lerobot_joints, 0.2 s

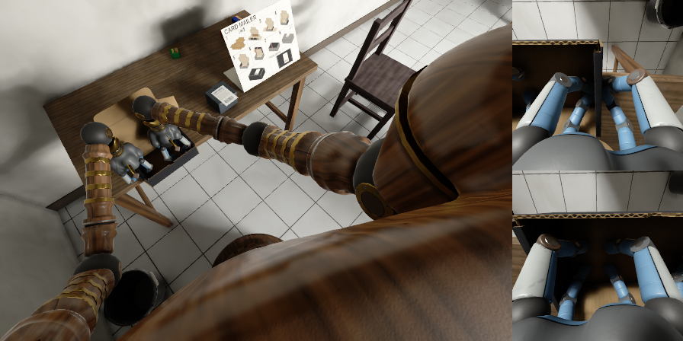R joints 0 42 -52 64 32 -93 -14, 708 63 819, 0 -1 -100, 52 85 -1, 51, tips 0 -37 177, 33 0 176, 0 33 176, -34 0 177. L joints 38 26 -54 90 21 -104 -13, 666 233 827, 0 0 -100, -86 52 0, 12, tips 0 18 171, 13 -3 168, 2 -14 168, -14 4 170. Torso joints 461. Base. Camera 87 -28 1683, 37 -20 -91, -47 -88 0
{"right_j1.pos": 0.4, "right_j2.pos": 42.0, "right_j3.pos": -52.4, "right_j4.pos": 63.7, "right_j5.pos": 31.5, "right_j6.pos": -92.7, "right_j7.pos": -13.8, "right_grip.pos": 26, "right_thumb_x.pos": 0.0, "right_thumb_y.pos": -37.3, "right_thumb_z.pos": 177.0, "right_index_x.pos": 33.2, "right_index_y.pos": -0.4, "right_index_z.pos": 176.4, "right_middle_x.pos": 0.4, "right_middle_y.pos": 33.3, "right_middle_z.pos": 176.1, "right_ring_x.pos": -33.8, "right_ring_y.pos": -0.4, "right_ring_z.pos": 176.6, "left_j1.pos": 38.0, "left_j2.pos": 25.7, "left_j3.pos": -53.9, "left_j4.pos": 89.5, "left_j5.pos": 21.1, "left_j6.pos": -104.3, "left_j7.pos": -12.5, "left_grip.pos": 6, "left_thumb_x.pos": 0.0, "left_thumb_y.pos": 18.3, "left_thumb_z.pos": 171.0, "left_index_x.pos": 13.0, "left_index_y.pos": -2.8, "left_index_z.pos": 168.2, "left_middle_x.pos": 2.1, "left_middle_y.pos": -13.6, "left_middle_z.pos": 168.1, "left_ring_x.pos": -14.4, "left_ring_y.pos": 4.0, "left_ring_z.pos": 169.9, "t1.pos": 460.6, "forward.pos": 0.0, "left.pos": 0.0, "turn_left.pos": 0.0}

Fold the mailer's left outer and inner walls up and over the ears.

{"right_j1.pos": 0.7, "right_j2.pos": 41.3, "right_j3.pos": -52.5, "right_j4.pos": 63.2, "right_j5.pos": 31.5, "right_j6.pos": -91.0, "right_j7.pos": -14.6, "right_grip.pos": 29, "right_thumb_x.pos": 0.0, "right_thumb_y.pos": -37.5, "right_thumb_z.pos": 177.9, "right_index_x.pos": 37.6, "right_index_y.pos": -0.3, "right_index_z.pos": 178.3, "right_middle_x.pos": 0.4, "right_middle_y.pos": 37.7, "right_middle_z.pos": 178.1, "right_ring_x.pos": -36.9, "right_ring_y.pos": -0.1, "right_ring_z.pos": 178.2, "left_j1.pos": 38.2, "left_j2.pos": 25.7, "left_j3.pos": -53.8, "left_j4.pos": 89.5, "left_j5.pos": 21.2, "left_j6.pos": -104.4, "left_j7.pos": -12.7, "left_grip.pos": 5, "left_thumb_x.pos": 0.0, "left_thumb_y.pos": 19.3, "left_thumb_z.pos": 171.0, "left_index_x.pos": 14.0, "left_index_y.pos": -2.8, "left_index_z.pos": 168.2, "left_middle_x.pos": 2.1, "left_middle_y.pos": -14.6, "left_middle_z.pos": 168.1, "left_ring_x.pos": -15.4, "left_ring_y.pos": 4.0, "left_ring_z.pos": 169.9, "t1.pos": 459.7, "forward.pos": 0.2, "left.pos": 0.0, "turn_left.pos": 0.0}
